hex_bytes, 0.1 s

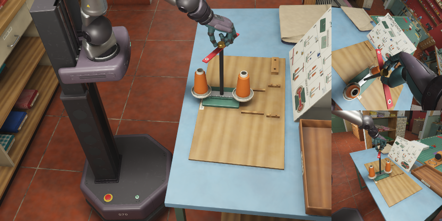R 103 889 1151, 0 100 0, 98 0 17, 24, tips 15 26 124, 24 64 126, 6 66 125, -10 40 66, -22 39 60. Base. Camera 1186, -8 73 68, 99 11 0

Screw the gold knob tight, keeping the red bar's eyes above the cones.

800800800800800800F1080C83E7E88017EB7F57F97E67F48008007F38008007F3800800800
